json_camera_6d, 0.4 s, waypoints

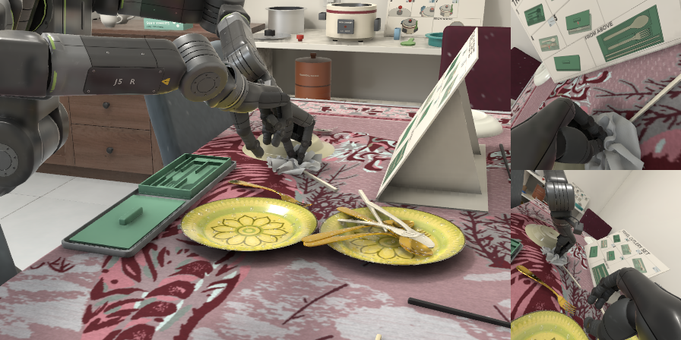R 15 -42 1091, 23 81 55, 59 -56 58, 18, tips 15 30 125, 23 63 125, 6 64 125, -10 40 66, -21 39 59. L 85 -25 1413, 1 95 32, -96 10 -27, 0, tips 15 -42 125, 25 -51 126, 3 -46 125, -10 -43 56, -22 -42 51. Base. Camera 1197, -1 -95 -32
{"right": {"position": [0.015, -0.042, 1.091], "rotation": [-0.775, -0.188, 0.604, 0.589, -0.561, 0.581], "gripper": 0.018, "thumb": [0.015, 0.030, 0.125], "index": [0.023, 0.063, 0.125], "middle": [0.006, 0.064, 0.125], "ring": [-0.010, 0.040, 0.066], "little": [-0.021, 0.039, 0.059]}, "left": {"position": [0.085, -0.025, 1.413], "rotation": [0.288, 0.301, -0.909, -0.957, 0.105, -0.269], "gripper": 0.000, "thumb": [0.015, -0.042, 0.125], "index": [0.025, -0.051, 0.126], "middle": [0.003, -0.046, 0.125], "ring": [-0.010, -0.043, 0.056], "little": [-0.022, -0.042, 0.051]}, "base": [0.000, 0.000, 0.000]}

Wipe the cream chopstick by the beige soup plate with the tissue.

{"right": {"position": [0.015, -0.042, 1.091], "rotation": [-0.775, -0.188, 0.604, 0.589, -0.561, 0.581], "gripper": 0.018, "thumb": [0.015, 0.030, 0.125], "index": [0.024, 0.063, 0.125], "middle": [0.006, 0.064, 0.125], "ring": [-0.010, 0.041, 0.066], "little": [-0.021, 0.039, 0.059]}, "left": {"position": [0.086, -0.023, 1.410], "rotation": [0.289, 0.303, -0.908, -0.957, 0.103, -0.270], "gripper": 0.000, "thumb": [0.017, -0.060, 0.117], "index": [0.021, -0.041, 0.122], "middle": [0.005, -0.039, 0.121], "ring": [-0.010, -0.042, 0.056], "little": [-0.021, -0.042, 0.050]}, "base": [0.000, 0.000, 0.000]}
